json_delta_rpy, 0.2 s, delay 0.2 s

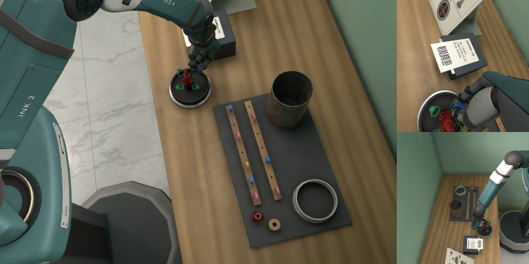R 461 338 90, -46 -22 -86, 76 41 -51, 3, tips 17 35 123, 24 55 127, 6 52 125. Base. Camera 418 -187 945, 1 36 -93, 97 -22 -8

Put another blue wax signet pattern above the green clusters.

{"arm": {"grip": 0.13, "index": {"index_x": -1.4, "index_y": -0.2, "index_z": 0.9}}}
